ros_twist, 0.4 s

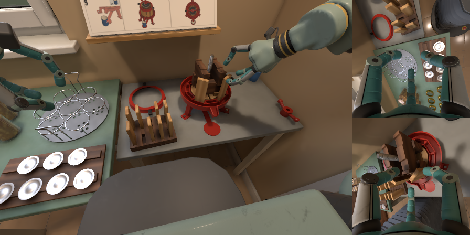R 490 -295 234, 53 37 -76, -62 -44 -65, 58, tips 0 -37 147, 32 18 147, -32 18 147. L 366 204 328, 21 -24 -95, -96 -25 -15, 48, tips 0 32 146, 28 -16 147, -28 -16 147. Base. Head -11 51. Camera 99 -15 522, 61 -12 -78, -19 -98 0

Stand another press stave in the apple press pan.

right_twist: {linear: {x: -0.035, y: 0.154, z: 0.040}, angular: {x: -0.58, y: 0.14, z: 0.39}}
right_gripper: {position: 0.034}
right_thumb: {thumb_x: 0.000, thumb_y: 0.026, thumb_z: -0.001}
right_index: {index_x: -0.025, index_y: -0.015, index_z: -0.002}
right_middle: {middle_x: 0.025, middle_y: -0.013, middle_z: -0.003}
left_twist: {linear: {x: 0.000, y: -0.002, z: 0.000}, angular: {x: 0.00, y: 0.00, z: 0.00}}
left_gripper: {position: 0.048}
left_thumb: {thumb_x: 0.000, thumb_y: 0.000, thumb_z: 0.000}
left_index: {index_x: 0.000, index_y: 0.000, index_z: 0.000}
left_middle: {middle_x: 0.000, middle_y: 0.000, middle_z: 0.000}
cmd_vel: {linear: {x: 0.000, y: 0.000}, angular: {z: 0.000}}
head: {pan: 0.00, tilt: 0.00}
